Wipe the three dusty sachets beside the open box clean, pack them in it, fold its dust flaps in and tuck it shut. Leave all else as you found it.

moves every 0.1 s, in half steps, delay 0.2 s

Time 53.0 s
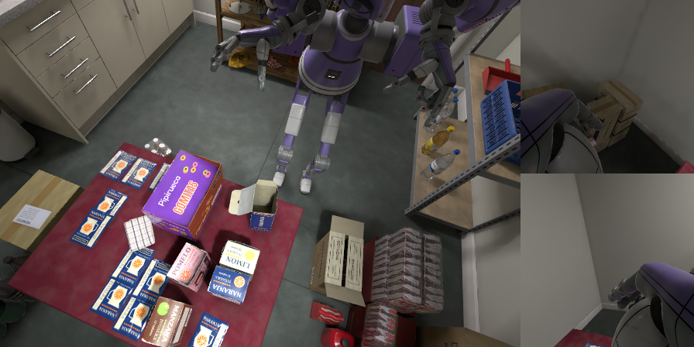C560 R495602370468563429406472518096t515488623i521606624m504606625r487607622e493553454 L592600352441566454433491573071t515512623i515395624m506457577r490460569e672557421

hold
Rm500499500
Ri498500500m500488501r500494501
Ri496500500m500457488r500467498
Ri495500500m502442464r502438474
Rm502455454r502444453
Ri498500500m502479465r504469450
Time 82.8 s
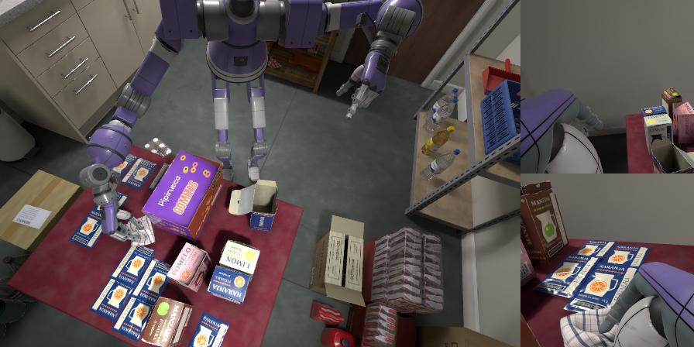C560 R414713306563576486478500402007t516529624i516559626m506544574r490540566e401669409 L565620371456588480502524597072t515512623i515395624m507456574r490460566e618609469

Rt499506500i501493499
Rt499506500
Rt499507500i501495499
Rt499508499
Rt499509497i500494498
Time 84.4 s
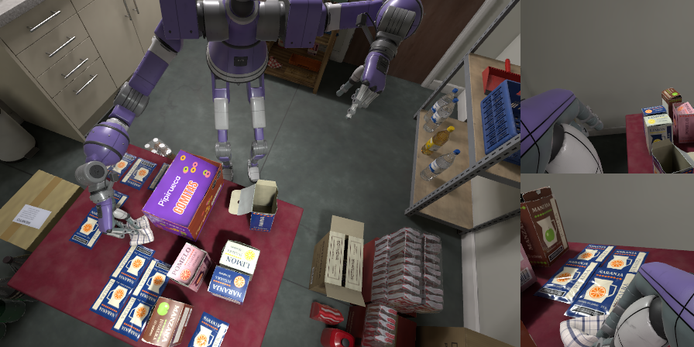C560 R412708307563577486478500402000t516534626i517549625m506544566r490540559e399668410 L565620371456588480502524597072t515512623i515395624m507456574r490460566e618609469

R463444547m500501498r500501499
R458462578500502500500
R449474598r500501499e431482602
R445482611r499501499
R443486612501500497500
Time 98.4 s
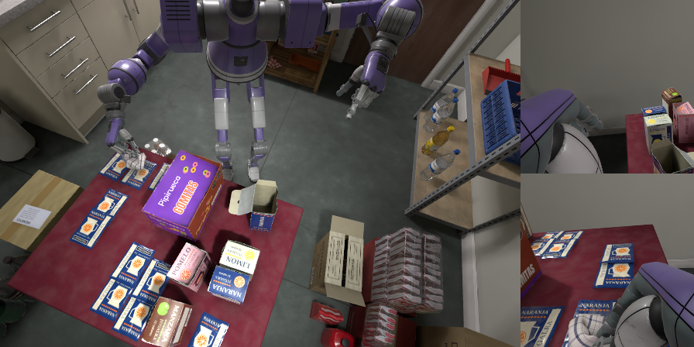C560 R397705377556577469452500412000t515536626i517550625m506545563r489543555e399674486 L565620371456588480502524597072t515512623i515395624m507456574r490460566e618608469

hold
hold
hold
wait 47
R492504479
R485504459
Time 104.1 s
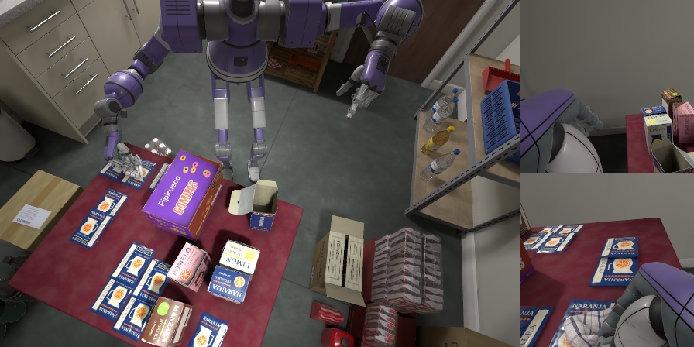C560 R394713367558576471455500411000t516535626i517550625m506545563r489543555e395676475 L565620371456588480502524597072t515512623i515395624m507456574r490460566e618608469

R518502473
R528504509
R529504542
R524504559
R524504564
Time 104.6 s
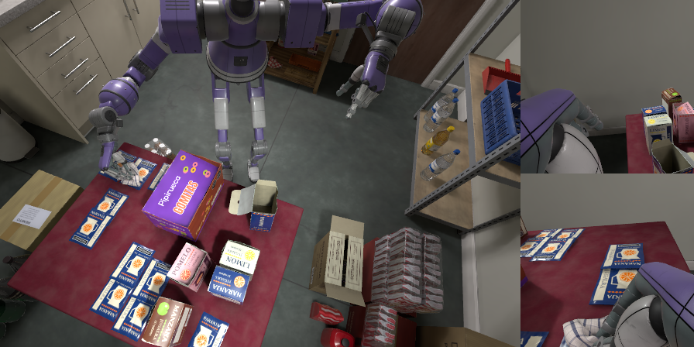C560 R394712359557577471454500411000t516536626i517550625m506545563r489543555e394677468 L565620371456588480502524597072t515512623i515395624m507456574r490460566e618608469

R525504561
R527504556
R526504523
R522504485
R508502456
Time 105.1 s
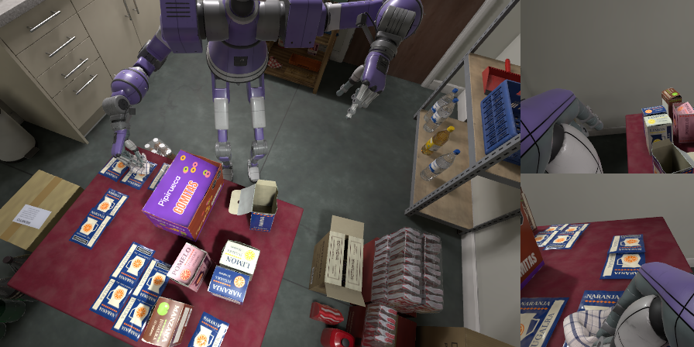C560 R401712374557577470454499411000t516536626i517550625m506545563r489543555e400676483 L565620371456588480502524597072t515512623i515395624m507456574r490460566e618608469

R488502443
R480502439
R478502440
R485502441
R497502448
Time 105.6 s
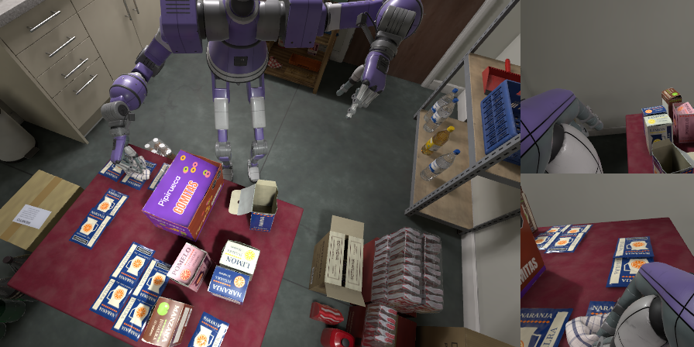C560 R401713364557576471454500411000t516535626i517550625m506545563r489543555e397678474 L565620371456588480502524597072t515512623i515395624m507456574r490460566e618608469

R514502482e511514486
R526504521
R530504548
R528502558
R525502561
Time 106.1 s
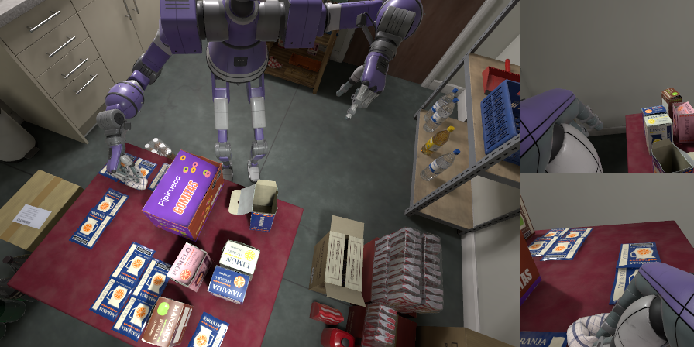C560 R402713357557577471454500411000t515536626i517550625m506545563r489543555e397680467 L565620371456588480502524597072t515512623i515395624m507456574r490460566e618609469

R521498558
R518480551
R516454537
R516428519500494500500
R524418504500484500500
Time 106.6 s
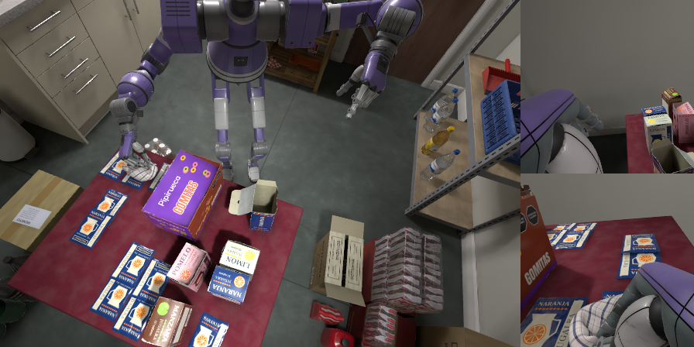C560 R408711371557577470454500411000t515536626i517550625m506545563r489543555e402679481 L565620371456588480502524597072t515512623i515395624m507456574r490460566e618609469

R550458494502472499500
R574506489501464497500
R559542489499470498500
R529554495500484500500
R506558499500494500500
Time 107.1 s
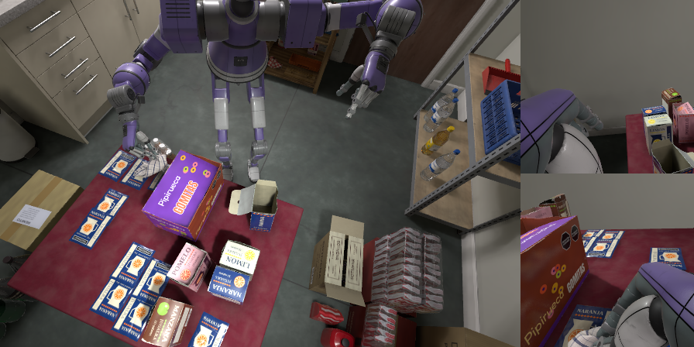C560 R418700373561577481470500405000t515536626i517550625m506545563r489543555e396675479 L565620371456588480502524597072t515512623i515395624m507456574r490460566e618609469

R500556500500496500500
R500536500
hold
hold
hold
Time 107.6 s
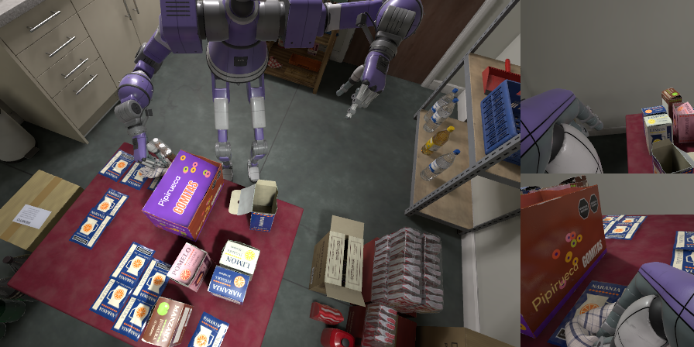C560 R422713372563577486478500402000t516536626i517550625m506545563r489543555e397677477 L565620371456588480502524597072t515512623i515395624m507456574r490460566e618609469

hold
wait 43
R495502476
R490504452
R486502438
R481502438
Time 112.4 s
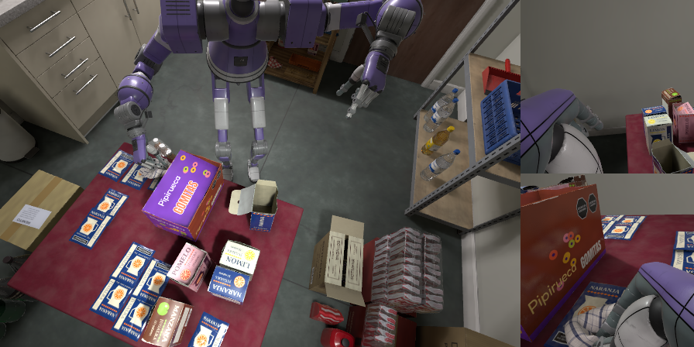C560 R422713369563577486478500402000t516536626i517550625m506545563r489543555e396677476 L565620371456588479502524597072t515512623i515395624m507456574r490460566e618609469

R479502437
R482502440
R502502453
R523502478
R529502515e517512516
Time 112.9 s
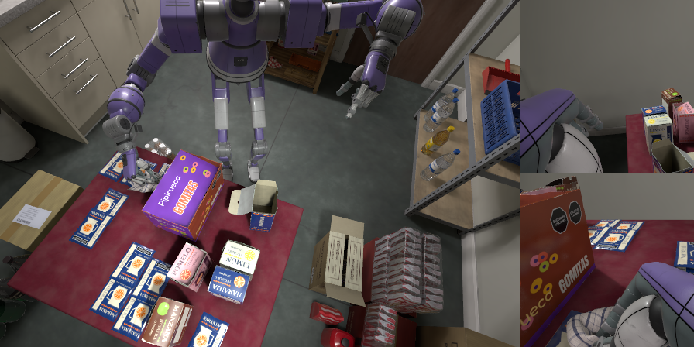C560 R417713354563577487479500402000t516536626i517550625m506545563r489543555e393678460 L565620371456588480502524597072t515512623i515395624m507456574r490460566e618609469

R526502545
R524504564
R523504567
R524502564
R526502554
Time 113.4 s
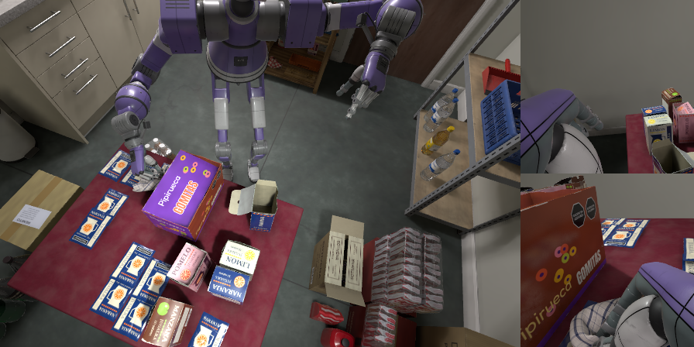C560 R423713361562577486478500402000t516536626i517550625m506545563r489543555e396680464 L565620371456588480502524597072t515512623i515395624m507456574r490460566e618609469

R525502519
R519502480
R503502452
R488502439
R480502436
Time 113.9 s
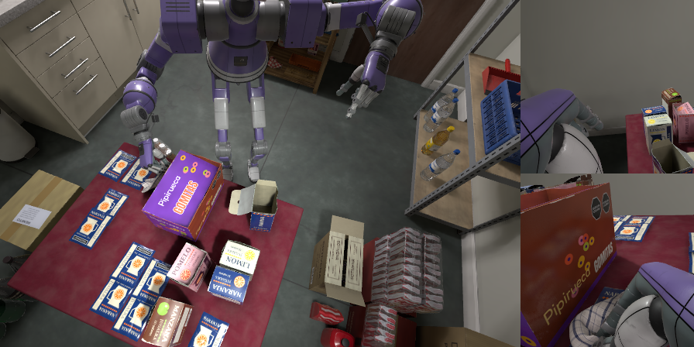C560 R429713365563577486478500402000t516536626i517550625m506545563r489543555e398680472 L565620371456588480502524597072t515512623i515395624m507456574r490460566e618609469

R482502440
R496500444498504501500
R511500457498508501500
R521502497
R526502536501504502500
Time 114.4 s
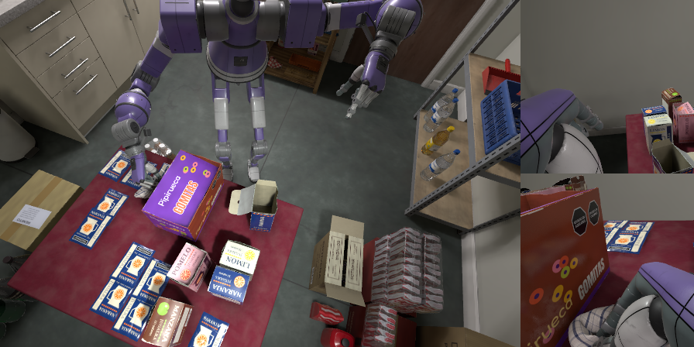C560 R426713350562577485477500403000t516536626i517550625m506545563r489543555e396681456 L565620371456588480502524597072t515512623i515395624m507456574r490460566e618608469

R524502559
R522502565500500500500
R522502565500498500500
R519498562
R505480548500498500500e502488546
